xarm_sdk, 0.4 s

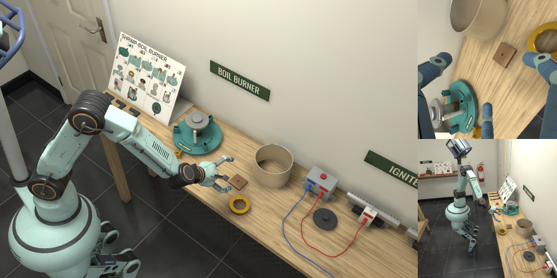R 477 -327 147, 77 0 -64, -64 0 -77, 107, tips 0 -62 147, 53 31 147, -53 31 147. Base. Camera -105 -920 1330, 42 49 -76, 76 -66 0
arm.set_servo_cartesian([477.4, -327.3, 147.4, -129.9, 0.1, -90.0])
arm.set_gripper_position(640)
arm.move_thumb(0.0, -61.6, 146.7)
arm.move_index(53.3, 30.6, 146.7)
arm.move_middle(-53.1, 30.8, 146.8)
base.move(0.0, 0.0, 0.0)

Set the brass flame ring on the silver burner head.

arm.set_servo_cartesian([449.9, -404.2, 108.0, -129.5, 0.0, -94.5])
arm.set_gripper_position(641)
arm.move_thumb(0.0, -62.0, 146.5)
arm.move_index(53.8, 30.5, 146.2)
arm.move_middle(-53.1, 30.7, 146.9)
